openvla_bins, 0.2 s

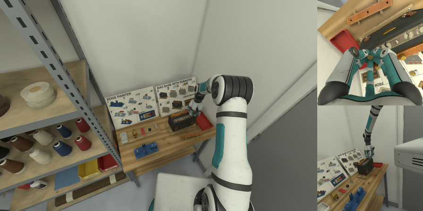R 275 63 997, 0 67 74, -46 -66 59, 13, tips 0 -15 146, 14 -4 146, 8 12 145, -8 12 146, -14 -5 146. Base. Camera 953, 0 -67 -75

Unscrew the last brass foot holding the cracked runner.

128 128 128 128 74 68 0 128 128 128 127 127 128 128 128 128 128 128 128 127 128 129 128 128 128
